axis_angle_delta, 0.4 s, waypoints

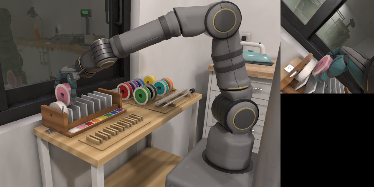R 532 229 101, 36 0 -93, 93 -1 36, 70, tips 12 -1 105, 18 81 106, 4 81 105. Base. Camera -76 667 322, 55 -78 -30, -81 -58 2

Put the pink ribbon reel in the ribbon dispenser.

position: 0.0 -0.1 -4.4; gripper: 5.4; thumb: 0.1 1.4 0.1; index: -0.1 -0.6 0.2; middle: 0.0 -0.7 0.0
base: 0.0 0.0 0.0
